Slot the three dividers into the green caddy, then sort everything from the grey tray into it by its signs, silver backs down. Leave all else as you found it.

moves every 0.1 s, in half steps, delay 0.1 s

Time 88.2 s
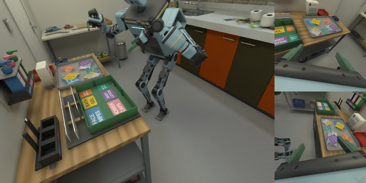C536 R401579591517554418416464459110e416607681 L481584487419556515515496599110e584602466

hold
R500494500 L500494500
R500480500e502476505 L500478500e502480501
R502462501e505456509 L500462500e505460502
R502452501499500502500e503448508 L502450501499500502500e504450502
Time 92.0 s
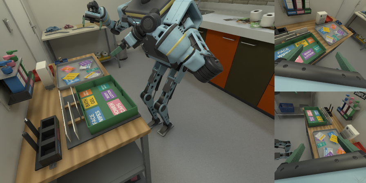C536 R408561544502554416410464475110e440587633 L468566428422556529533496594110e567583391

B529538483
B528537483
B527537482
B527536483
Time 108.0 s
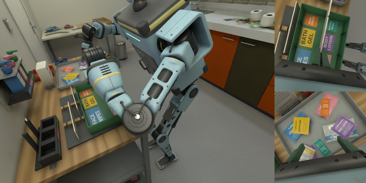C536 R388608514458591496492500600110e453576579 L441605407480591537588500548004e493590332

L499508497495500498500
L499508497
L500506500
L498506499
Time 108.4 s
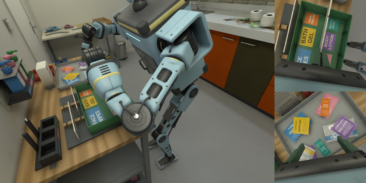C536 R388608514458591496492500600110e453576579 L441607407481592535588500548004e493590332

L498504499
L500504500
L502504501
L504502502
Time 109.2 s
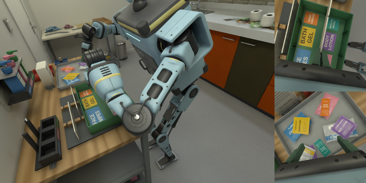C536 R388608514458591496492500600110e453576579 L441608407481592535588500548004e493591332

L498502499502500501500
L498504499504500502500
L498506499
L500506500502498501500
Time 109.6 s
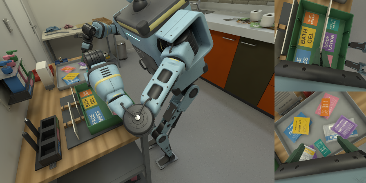C536 R388608514458591496492500600110e453576579 L441609407480591536588500548004e494592332

L502504501502500501500
L504504502502500501500
L504504502502500501500
L502506501
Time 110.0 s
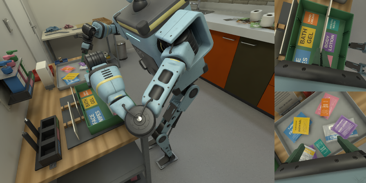C536 R388608514458591496492500600110e453576579 L441610407479590537588500548004e495593332

L500508500
L498506499
hold
L500500500
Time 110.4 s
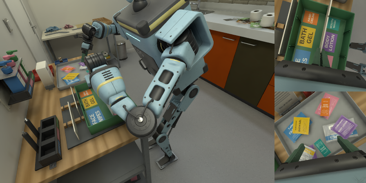C536 R388608514458591496492500600110e453576579 L441611407480590538588500548004e496593332

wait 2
L500514500
L501528498
L501534498
L500532500
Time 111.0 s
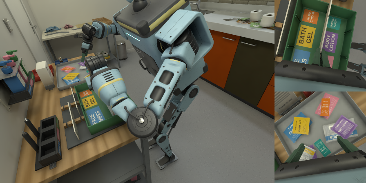C536 R388608514458591496492500600110e453576579 L441615407480590538588500548004e497595332

L500524500
L500516500
L500508500
hold
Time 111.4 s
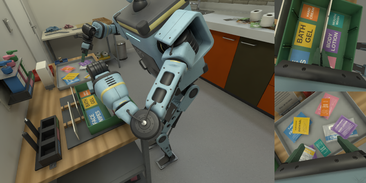C536 R388608514458591496492500600110e453576579 L441620407480590538588500548004e500597332

hold
L500500500502500501516
hold
hold
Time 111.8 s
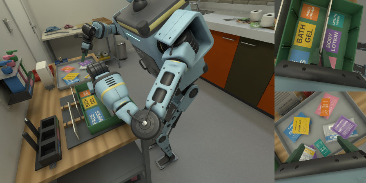C536 R388608514458591496492500600110e453576579 L441621407480590538588500548016e500597332

hold
L500490500
L500472500
L493454490500500500503
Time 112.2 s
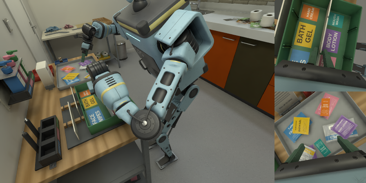C536 R388608514458591496492500600110e453576579 L441619407479590538588500548020e500597332

L483444473
L469452451498500499504
L456472431
L448486420500500500503
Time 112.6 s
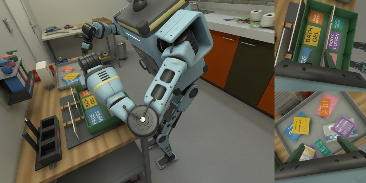C536 R388608514458591496492500600110e453576579 L436608399479590538588500548026e497591329

L447494418
L448496418
L448500420
L449504423
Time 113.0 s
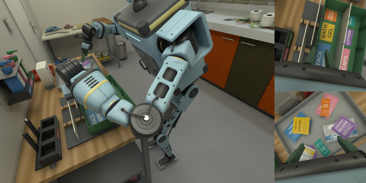C536 R388608514458591496492500600110e453576579 L424607381479590538588500548029e498586326

L453506427
L463508445
L479512469
L492512488
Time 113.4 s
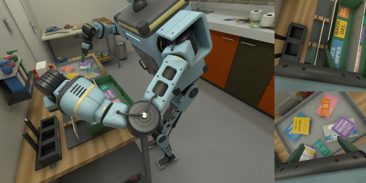C536 R388608514458591496492500600110e453576579 L415608367479590538588500548029e497584326

hold
L501502498
hold
hold
hold
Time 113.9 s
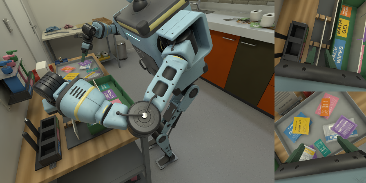C536 R388608514458591496492500600110e453576579 L415610366479590538588500548029e497584326

L499514502500500500491
L499530502500500500489
L501544503
L501548503
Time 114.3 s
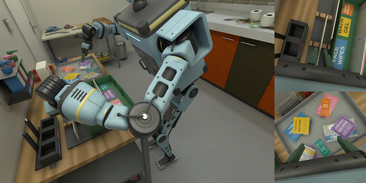C536 R388608514458591496492500600110e453576579 L414614366479590538588500548018e497585326

L500542500
L500530500
L500516500
hold
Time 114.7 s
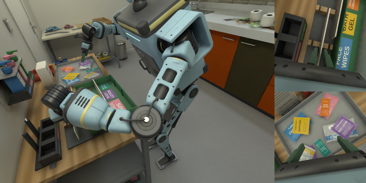C536 R388608514458591496492500600110e453576579 L415622366479590538588500548018e499589327

hold
L500500500502500501482
hold
L500500500500500500500
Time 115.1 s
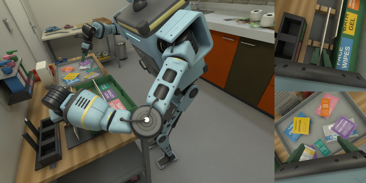C536 R388608514458591496492500600110e453576579 L415622366479590538588500548004e499589327

hold
hold
hold
L500478500
L500450500
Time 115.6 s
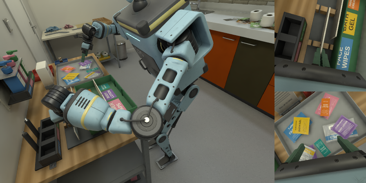C536 R388608514458591496492500600110e453576579 L415622366479590538588500548003e499589327

L500422500
L502408501500498500500
L508422512500486500500
L516456524500474500500
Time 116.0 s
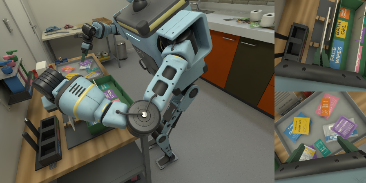C536 R388608514458591496492500600110e453576579 L415605367478590538587500550003e496583325

L521480531500468500500
L524494535501464498500
L524500535503464499500e511518500
L524502535502464501500e507518503
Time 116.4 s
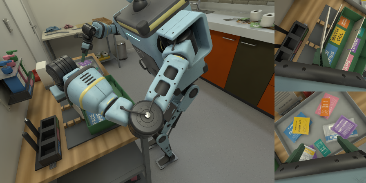C536 R388608514458591496492500600110e453576579 L420601374470590531571500570003e498582324

L524500535500462500500e505512504
L526500535501462498500
L526502535501464498500
L525502533500464500500
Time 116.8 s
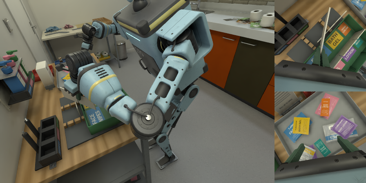C536 R388608514458591496492500600110e454576579 L425601381462590522548499587003e499585325

L525500533500462500500
L526500535501462498500
L526502535501462498500e475492513
L527502534500462500500e472472503
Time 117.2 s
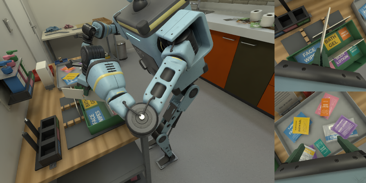C536 R388608514458591496492500600110e454576579 L431601389458590510522499598003e496588328

L528500532500462500500e468462503
L527500534503464499500e463460510
L527500534503464499500e460460517
L529502534501462498500e455458524
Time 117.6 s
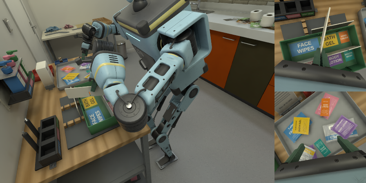C536 R388608514458591496492500600110e453576579 L437602397457590499493498600003e489580330

L529500534501462498500e450454529
L529500534501462498500e451454533
L528500532500464500500e454460535
L525502528500468500500e461468540
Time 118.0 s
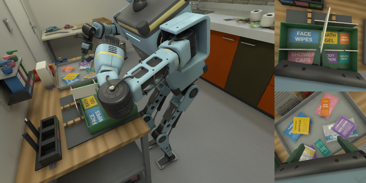C536 R388608514458591496492500600110e453576579 L443602404460591487465498594003e478571336

L518510519501478498500e475482528
L509512510500488500500e487490514
L505510504502494501500e496496505
hold
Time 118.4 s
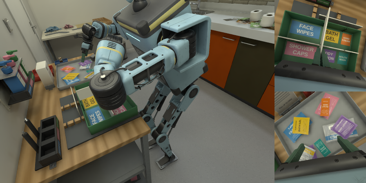C536 R388608514458591496492500600110e453576579 L447604408462590481452498588003e472566342

hold
hold
hold
L498502499499502497500e500492500
L498506499498502495500e498484499
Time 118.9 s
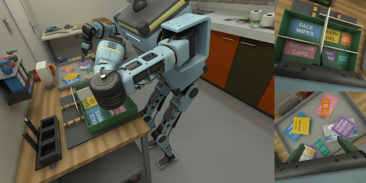C536 R388608514458591496492500600110e453576579 L447604408462591481451498587003e472566342

L498508499500502496500e500484500
L500510500e502488496
L500510500501500498500e501486494
L500510500e500486496
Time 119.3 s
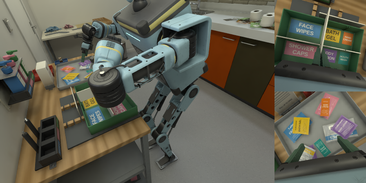C536 R388608514458591496492500600110e453576579 L447606408464592481453499588003e472563342

L500508500501500498500e501484494
L501508498e502484496
L500506500e500484496
L498504499e498482504
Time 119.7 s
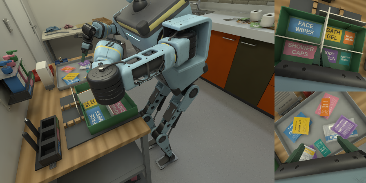C536 R388608514458591496492500600110e453576579 L447608408466592482453500588003e472559341

L497504501e498484505
L497504503499500502500e497484503
L499506502e497492501
L503502499
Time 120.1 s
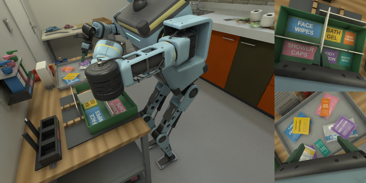C536 R388608514458591496492500600110e453576579 L446609408465592482452500588003e472556341

L503502497
L502502496499500502500
L500504500
L501506503498500504500
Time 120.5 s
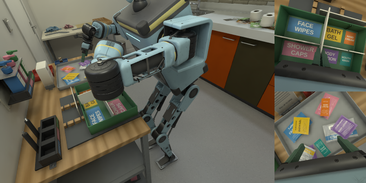C536 R388608514458591496492500600110e453576579 L447610408464592482453499588003e472556341

L501508503
L502508501499500502500
L500506500
hold
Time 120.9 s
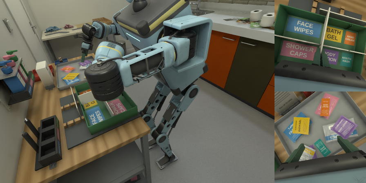C536 R388608514458591496492500600110e453576579 L447611408463591481452499588003e471557342

hold
hold
L502514501
L502528501
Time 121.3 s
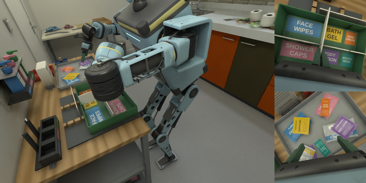C536 R388608514458591496492500600110e453576579 L447612408463591481452499588003e471557342

L501536503
L501536503500500500500
L501526503
L502518501
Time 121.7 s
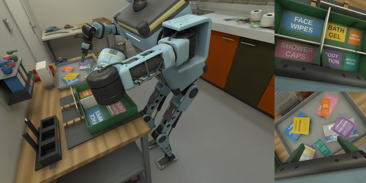C536 R388608514458591496492500600110e453576579 L447620408462590480452499588003e471562343

hold
hold
hold
L502504501
L502508501
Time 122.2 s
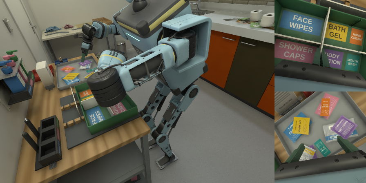C536 R388608514458591496492500600110e453576579 L447621408462590480452499588003e471563343

hold
hold
L500506500501500498517
hold
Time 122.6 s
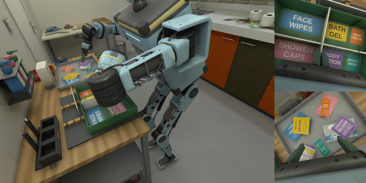C536 R388608514458591496492500600110e453576579 L447622408462590480452499588004e472563343

hold
hold
L500486500
L500466500e497472501
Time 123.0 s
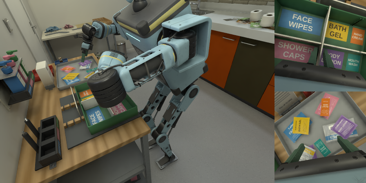C536 R388608514458591496492500600110e453576579 L447622408463591480452499588020e472564343

L494450499500506500500
L481446498500518500500
L473458497500528500503
L466476494500534500500
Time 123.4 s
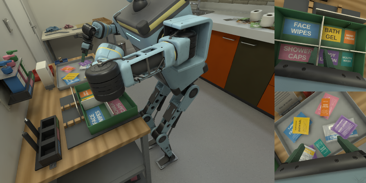C536 R388608514458591496492500600110e453576579 L444611408461591484461499592020e472557341

L463490495500536500500
L463494495500538500500
L463494495500538500504
L465492496500536500500
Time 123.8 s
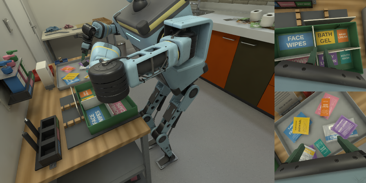C536 R388608514458591496492500600110e454576579 L436609407458591495488499599027e477554335

L465492496499536502500e516488483
L465494496499538502500e515488485
L465496496500538500500
L465496496500538500500
